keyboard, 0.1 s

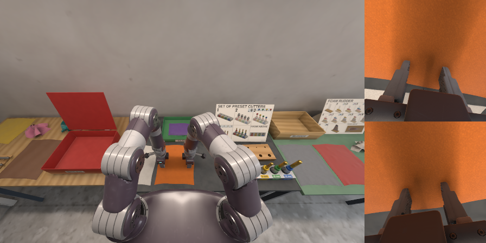R 47 824 355, 0 100 0, -1 0 100, 51. L -133 823 357, 0 100 0, 0 0 -100, 51. Base. Head 0 48. Camera 838, 0 74 67, 100 0 0

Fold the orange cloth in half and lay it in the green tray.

R> f1 x1 L> f1
